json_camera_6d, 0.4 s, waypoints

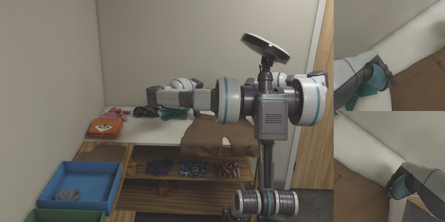R 570 25 2319, 0 99 11, 3 -10 99, 0, tips 21 49 154, 29 68 155, 5 62 154. L 230 25 2331, -1 100 9, -5 9 -99, 0, tips 22 -46 154, 31 -63 155, 4 -58 154. Base. Camera 1815, 0 -91 -41
{"right": {"position": [0.570, 0.025, 2.319], "rotation": [-0.999, -0.007, 0.033, 0.034, -0.105, 0.994], "gripper": 0.000, "thumb": [0.021, 0.049, 0.154], "index": [0.029, 0.068, 0.155], "middle": [0.005, 0.062, 0.154]}, "left": {"position": [0.230, 0.025, 2.331], "rotation": [0.999, 0.019, -0.050, -0.052, 0.091, -0.995], "gripper": 0.000, "thumb": [0.022, -0.046, 0.154], "index": [0.031, -0.063, 0.155], "middle": [0.004, -0.058, 0.154]}, "base": [0.000, 0.000, 0.000]}

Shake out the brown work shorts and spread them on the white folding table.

{"right": {"position": [0.570, 0.023, 2.315], "rotation": [-0.999, -0.007, 0.033, 0.034, -0.110, 0.993], "gripper": 0.000, "thumb": [0.025, 0.086, 0.138], "index": [0.029, 0.044, 0.145], "middle": [0.007, 0.051, 0.148]}, "left": {"position": [0.230, 0.024, 2.327], "rotation": [0.999, 0.019, -0.050, -0.052, 0.096, -0.994], "gripper": 0.000, "thumb": [0.026, -0.081, 0.138], "index": [0.028, -0.039, 0.144], "middle": [0.007, -0.051, 0.149]}, "base": [0.005, 0.000, 0.000]}
